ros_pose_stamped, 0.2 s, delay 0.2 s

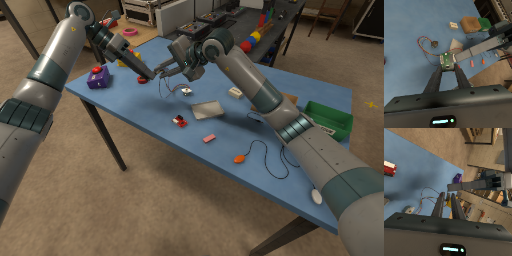R 743 46 183, 51 67 -55, 24 50 83, 20. L 750 91 162, -6 -66 -75, -71 -50 50, 39. Camera 136 -8 530, 67 -7 -74, -10 -99 0
right_pose: {position: {x: 0.7427, y: 0.0463, z: 0.1827}, orientation: {x: 0.235, y: 0.848, z: 0.441, w: 0.176}}
right_gripper: {position: 0.0199}
left_pose: {position: {x: 0.7502, y: 0.0912, z: 0.1624}, orientation: {x: 0.858, y: -0.369, z: 0.109, w: 0.339}}
left_gripper: {position: 0.0389}

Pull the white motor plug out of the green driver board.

right_pose: {position: {x: 0.7432, y: 0.0465, z: 0.1826}, orientation: {x: 0.233, y: 0.848, z: 0.441, w: 0.179}}
right_gripper: {position: 0.0000}
left_pose: {position: {x: 0.7502, y: 0.0911, z: 0.1624}, orientation: {x: 0.858, y: -0.369, z: 0.109, w: 0.339}}
left_gripper: {position: 0.0290}
